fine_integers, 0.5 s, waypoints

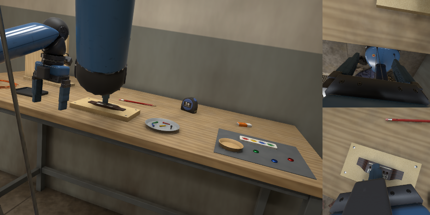R 585 36 48, 45 24 -86, 47 -88 0, 0. L 400 133 50, -5 2 -100, -5 -100 -1, 94. Camera -221 -396 293, 93 24 -26, 29 -94 16
58503,3563,4751,-28305,-7040,-7714,0,39972,13290,4959,-31255,813,750,9400

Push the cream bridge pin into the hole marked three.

58302,3374,5920,-28329,-7028,-7508,2800,40204,13339,4859,-31260,812,796,9400
